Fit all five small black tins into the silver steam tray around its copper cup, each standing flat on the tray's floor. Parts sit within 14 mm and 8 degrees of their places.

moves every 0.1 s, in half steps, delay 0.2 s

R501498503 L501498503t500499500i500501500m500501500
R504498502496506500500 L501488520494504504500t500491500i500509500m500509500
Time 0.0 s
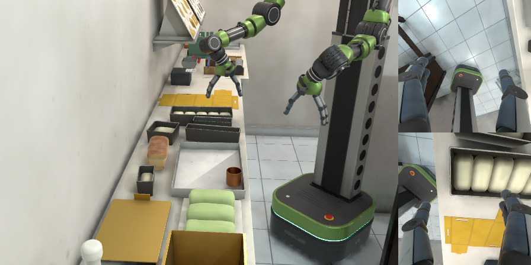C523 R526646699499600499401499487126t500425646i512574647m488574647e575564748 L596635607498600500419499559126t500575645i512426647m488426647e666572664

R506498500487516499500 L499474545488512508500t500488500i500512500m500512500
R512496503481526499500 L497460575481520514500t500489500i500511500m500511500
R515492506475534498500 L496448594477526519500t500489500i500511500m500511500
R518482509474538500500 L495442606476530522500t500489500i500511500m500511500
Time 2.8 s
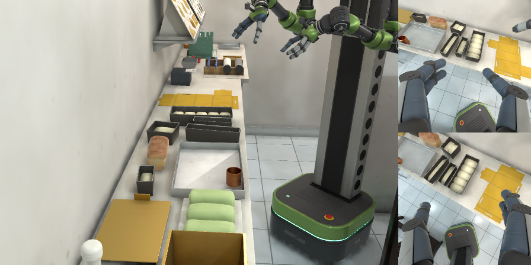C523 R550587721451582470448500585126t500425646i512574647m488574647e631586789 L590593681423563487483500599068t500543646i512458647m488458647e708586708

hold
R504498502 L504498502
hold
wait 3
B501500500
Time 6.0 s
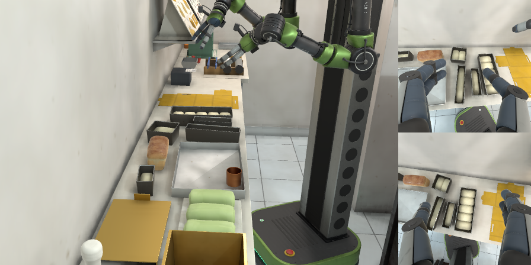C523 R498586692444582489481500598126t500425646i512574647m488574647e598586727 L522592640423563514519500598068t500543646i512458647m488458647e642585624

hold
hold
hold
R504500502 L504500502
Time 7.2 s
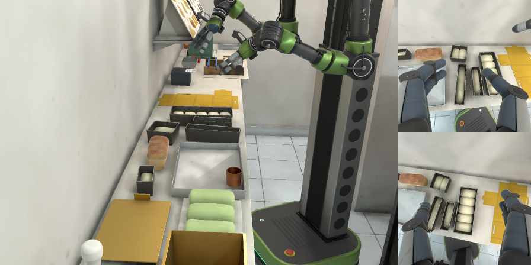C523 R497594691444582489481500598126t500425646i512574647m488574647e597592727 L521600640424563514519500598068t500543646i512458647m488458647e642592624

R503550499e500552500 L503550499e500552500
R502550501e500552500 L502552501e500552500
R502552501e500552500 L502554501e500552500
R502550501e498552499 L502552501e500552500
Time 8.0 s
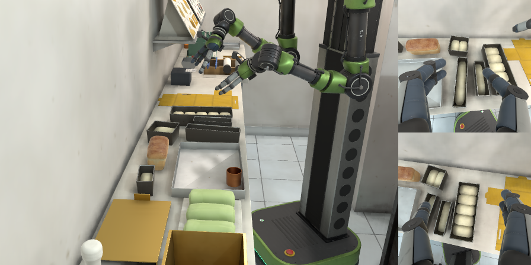C523 R497613691444582489481500598126t500425646i512574647m488574647e598610727 L521619640424563514519500598068t500543646i512458647m488458647e642610624

R502550501e500552500 L502550501e500552500
R502550501e500552500 L502550501e500552500
R502550501e500552500 L502550501e500552500
R502548501e498552499 L502548501e500552500
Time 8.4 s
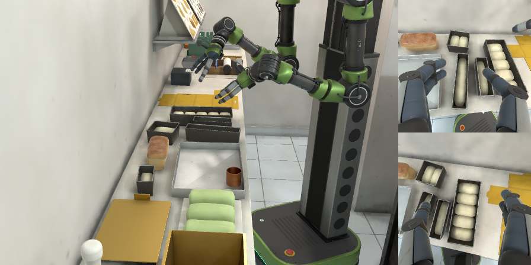C523 R497623691444582489481500598126t500425646i512574647m488574647e598621727 L521629640424563514519500598068t500543646i512458647m488458647e642621624

R502548501e498552499 L503548499e500552500
R502550501e500552500 L503550499e500552500
R504550500e500552500 L502550501e500552500
R504550500e500552500 L504550502e500552500
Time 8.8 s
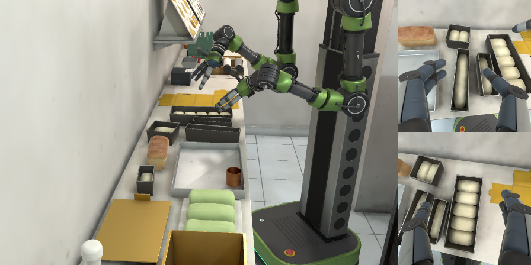C523 R497631691444582489481500598126t500425646i512574647m488574647e598630727 L521637640424563514519500598068t500543646i512458647m488458647e642630624

R503544499e496554498 L504544502e498552499
R502534501e492550499 L502536501e496550500
R502522501e492536499 L502524501e496536500
hold
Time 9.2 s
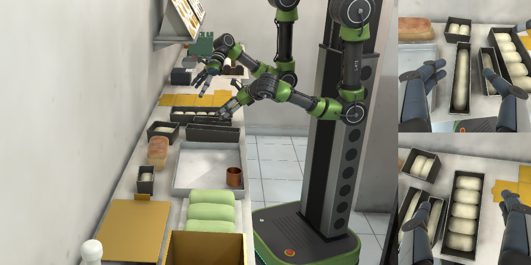C523 R497639691444582489481500598126t500425646i512574647m488574647e598637727 L521645640424563514519500598068t500543646i512458647m488458647e642636624

hold
hold
L488524502
L474546500
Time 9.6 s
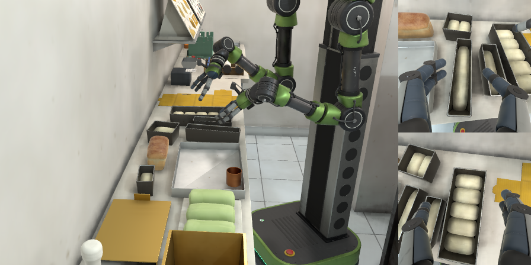C523 R497642691444582489481500598126t500425646i512574647m488574647e597641727 L521648640424563514519500598068t500543646i512458647m488458647e641641624

L467564502500498500500
L470568500
L480562502
L488550502
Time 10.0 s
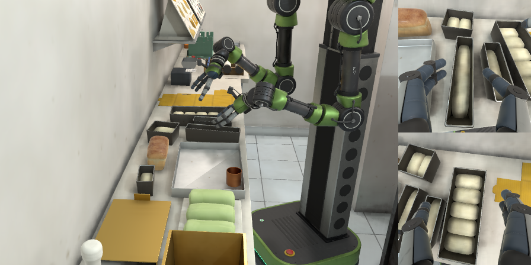C523 R497642691444582489481500598126t500425646i512574647m488574647e597641727 L517654640424563514518500598068t500543646i512458647m488458647e640641624

L495530502
hold
hold
hold
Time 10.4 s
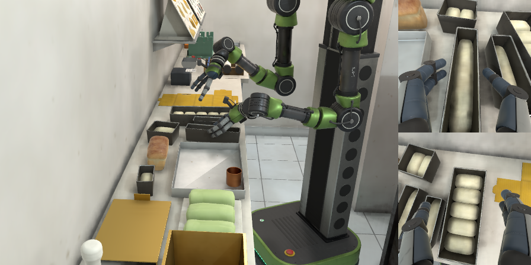C523 R497642691444582489481500598126t500425646i512574647m488574647e597641727 L514663640424563514518500598068t500543646i512458647m488458647e639641624

hold
Lt500496500i500504500m500504500
Lt500495500i500505500m500505500
Lt500495500
Lt500495500i500505500m500505500
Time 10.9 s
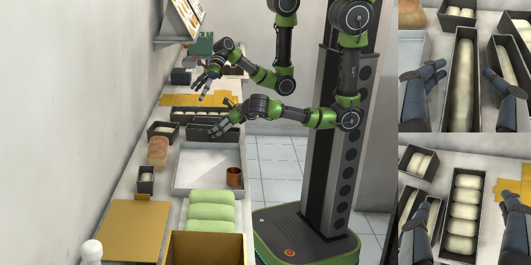C523 R497642691444582489481500598126t500425646i512574647m488574647e597641727 L514664640423563514518500598065t500541646i512459647m488459647e639641624

Lt500495500i500505500m500505500
Lt500495500i500505500m500505500
Lt500495500i500505500m500505500
Lt500495500i500506500m500506500
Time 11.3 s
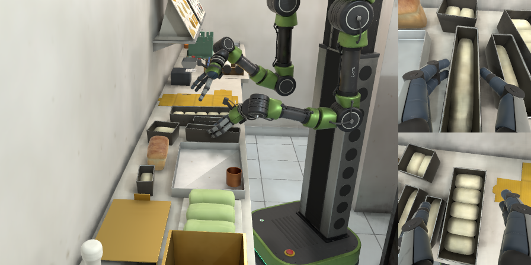C523 R497642691444582489481500598126t500425646i512574647m488574647e597641727 L514664640424563514518500598052t500535646i512466647m488466647e639641624

Lt500500499i500501500m500502500
Lt500490498i500508498m500508498
Lt500480494i500516496m500515496
Lt500472491i500522494m500521494
Lm500521494
Lt500473491i500522494m500522494
hold
L503484499
L503460497
L501428487
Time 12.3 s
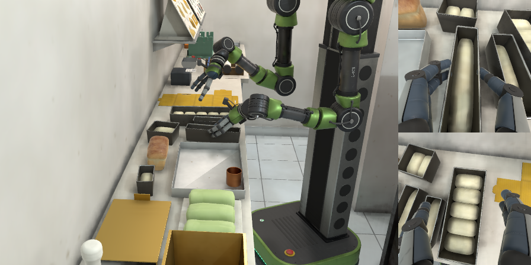C523 R497642691444582489481500598126t500425646i512574647m488574647e597641727 L514664640424563514518500598046t500531645i512468647m488469647e639641624

L501404472
L499402445500498500500
L497422417500496500500
L497450391500494500500
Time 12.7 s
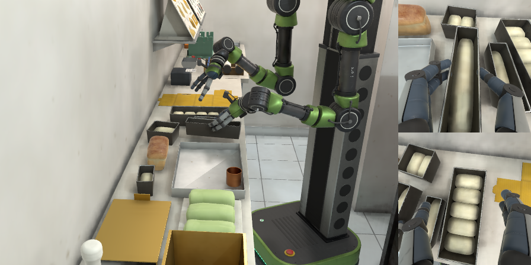C523 R497642691444582489481500598126t500425646i512574647m488574647e597641727 L514652637424563514518500598046t500531645i512468647m488469647e635642624

L496474377499494502500
L495486370499494502500
L496494368497494501500
L496498368498494499500
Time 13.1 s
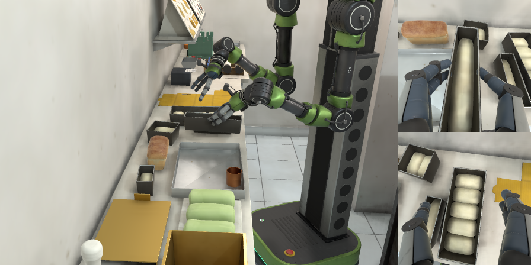C523 R497642691444582489481500598126t500425646i512574647m488574647e597641727 L513645622423563512515500599046t500531645i512468647m488469647e629642623

L496500368498494499500
L496500368500494500500
L496500368500492500500
L496500368500492500500
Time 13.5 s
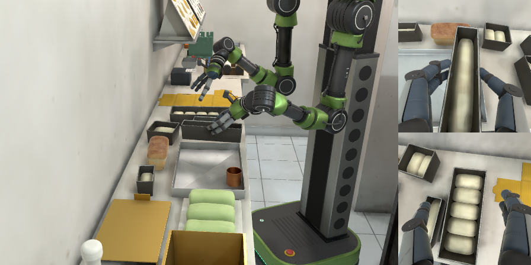C523 R497642691444582489481500598126t500425646i512574647m488574647e597641727 L511644597423563509512500599046t500531645i512468647m488469647e619641616

L496500368498492499500
L497502371498494499500
L497504371498494499500
L497506371498494499500
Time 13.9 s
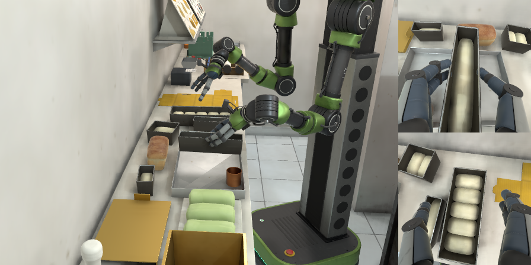C523 R497642691444582489481500598126t500425646i512574647m488574647e597641727 L510645577423563507509500600045t500531645i512468647m488469647e613639609

L496508373497494501500
L496508384499494502500
L498506400500494500500
L499504428
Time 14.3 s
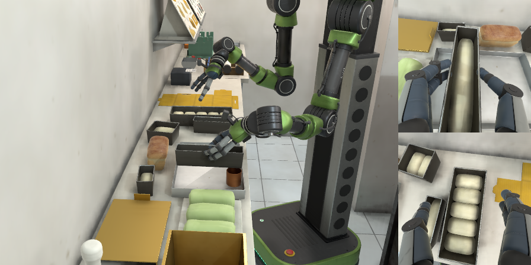C523 R497642691444582489481500598126t500425646i512574647m488574647e597641727 L509647552422563504506500600045t500531645i512468647m488469647e605634594

L502500460498496499500
hold
hold
hold
